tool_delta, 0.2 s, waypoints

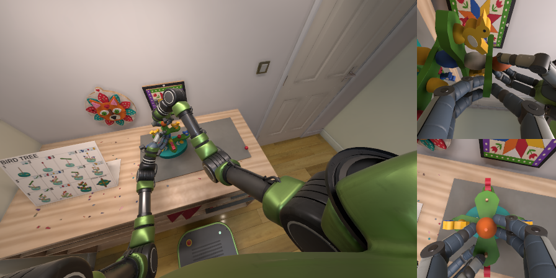R -252 573 541, -22 91 35, 84 -1 54, 23, tips 0 -22 144, 12 18 146, -12 19 146. L -241 601 485, 34 0 94, 0 -100 0, 5, tips 0 12 144, 12 -10 146, -12 -10 146. Base. Camera 842, 0 80 60, 100 0 0

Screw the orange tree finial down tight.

R501497499468501570485t500513496i500491497m500490497 L500500500500500500495t500475487i500526485m500526485 B500500500
